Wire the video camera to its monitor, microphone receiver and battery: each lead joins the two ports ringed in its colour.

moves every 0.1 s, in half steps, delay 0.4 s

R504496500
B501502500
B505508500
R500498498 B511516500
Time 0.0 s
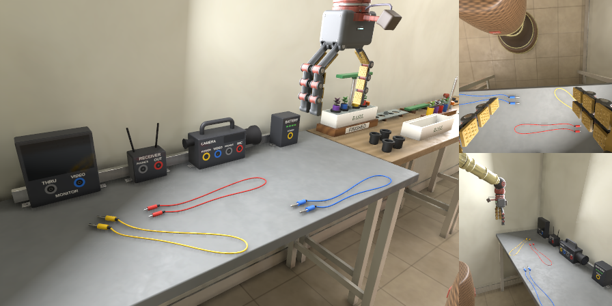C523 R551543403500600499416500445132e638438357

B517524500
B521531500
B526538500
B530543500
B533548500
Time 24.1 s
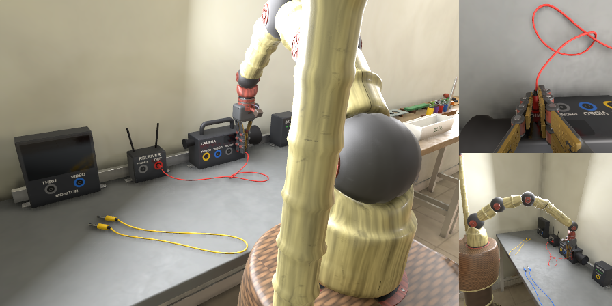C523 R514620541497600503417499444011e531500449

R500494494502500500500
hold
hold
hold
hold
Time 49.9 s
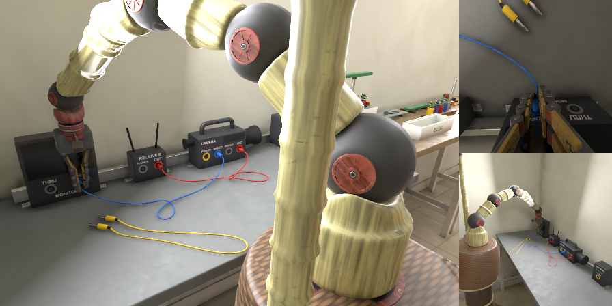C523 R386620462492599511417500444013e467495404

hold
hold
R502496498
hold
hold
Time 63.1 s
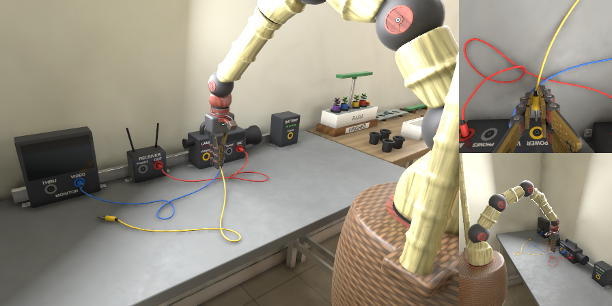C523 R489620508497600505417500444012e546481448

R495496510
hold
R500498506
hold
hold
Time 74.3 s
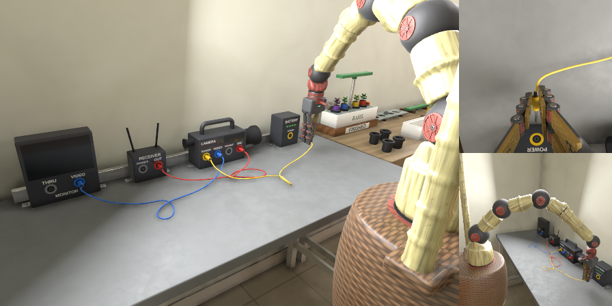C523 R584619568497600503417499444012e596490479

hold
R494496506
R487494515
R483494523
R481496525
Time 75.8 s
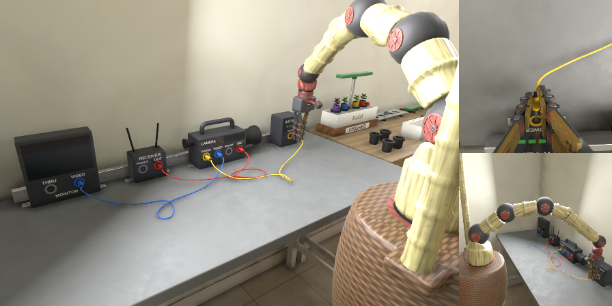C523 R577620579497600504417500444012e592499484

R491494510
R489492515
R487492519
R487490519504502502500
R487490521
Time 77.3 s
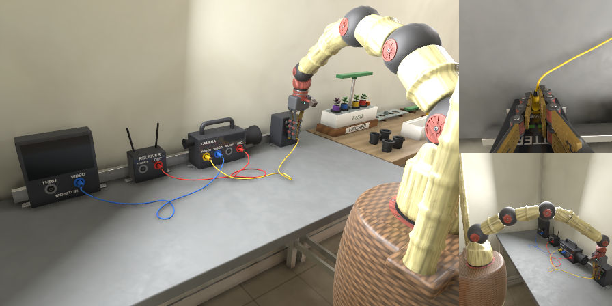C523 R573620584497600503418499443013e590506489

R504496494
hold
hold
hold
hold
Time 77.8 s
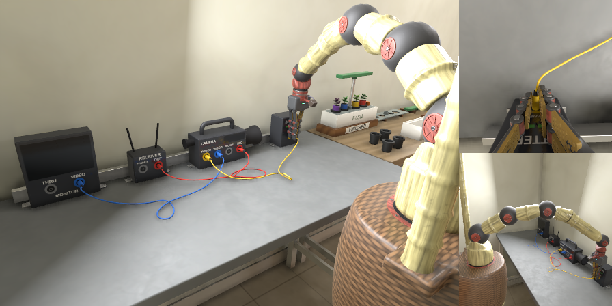C523 R573620584497600504417500444013e590504488

hold
hold
hold
hold
R498494494
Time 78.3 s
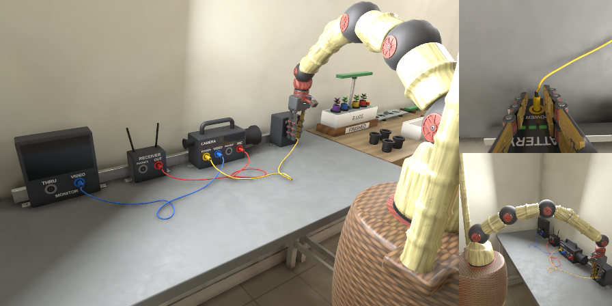C523 R573620584497600504417500444031e591503487

hold
hold
hold
R505484490
R509468480500500500540
R520440467500500500540
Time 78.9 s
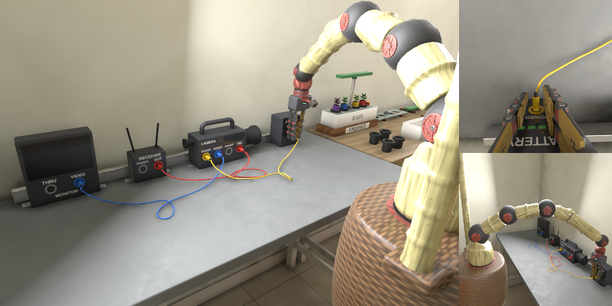C523 R573620584497600505417500444031e591503487

R531420452500500500540
R540408438498500500540
R544408430496500498540
R546410428494500496540
R548418427492500496540
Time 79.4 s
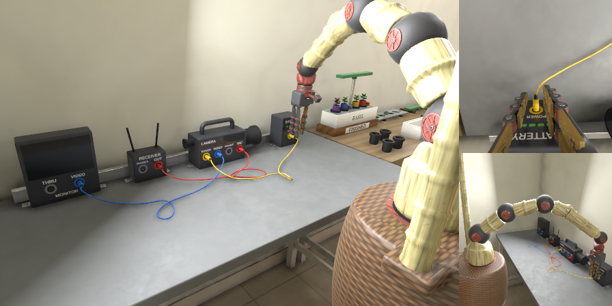C523 R576612579497600505417500444031e592496483

R542432436494500496540
R533444450496500498540
R522460465496500498540
R513474479496500500540
R505488488498500500540
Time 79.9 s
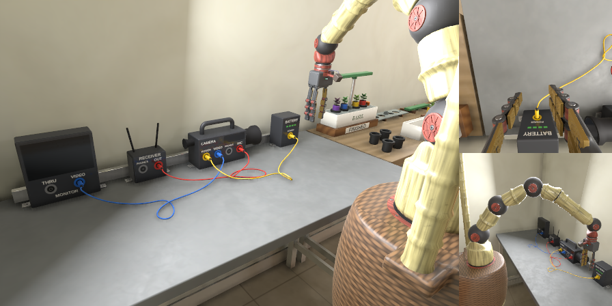C523 R589589561499600502417500444058e598473467

R500494494500500500540
R498496496500500498534
hold
R500496496500500500500
R500496496
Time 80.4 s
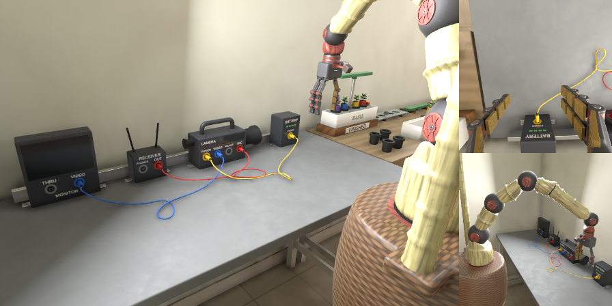C523 R593582554499600500417500444102e601465460

hold
hold
hold
hold
hold
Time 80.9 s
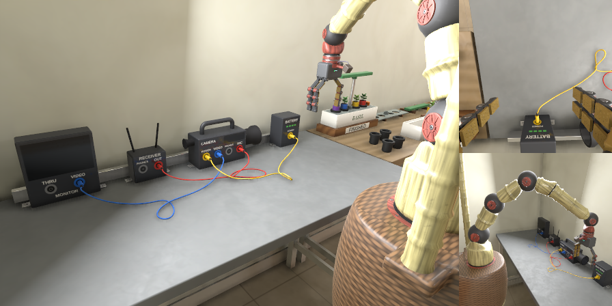C523 R593582554500600500417500444132e601465460

hold
hold
hold
hold
hold
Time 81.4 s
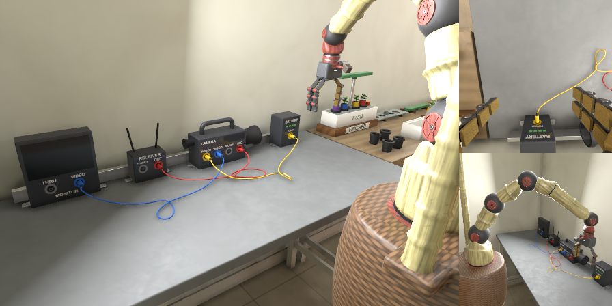C523 R593582554500600500417500444132e601465460

hold
hold
hold
hold
hold
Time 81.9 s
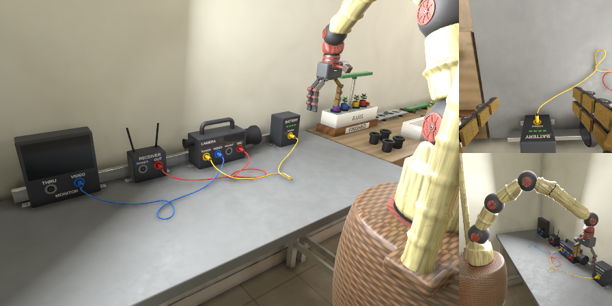C523 R593582554500600500417500444132e601465460

done
